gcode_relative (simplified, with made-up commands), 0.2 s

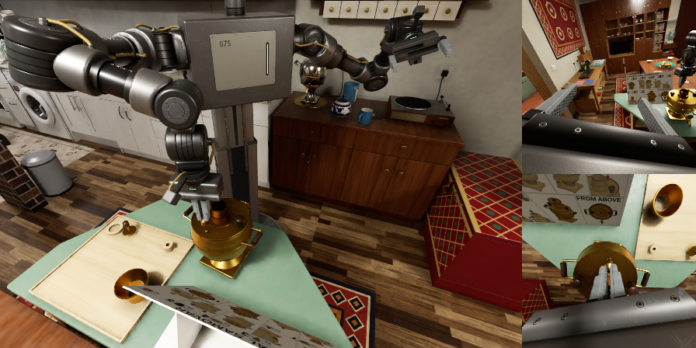R 503 -246 261, 0 -1 -100, -46 -89 1, 6. L 445 398 556, 80 -58 -15, -59 -72 -37, 110. Base. Camera 956 -260 713, -75 28 -60, 36 93 -1

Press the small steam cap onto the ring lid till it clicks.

T1 G91 G1 X-0.6 Y-0.4 Z-11.4 A0.3 B0.4 C-0.5 S0.0
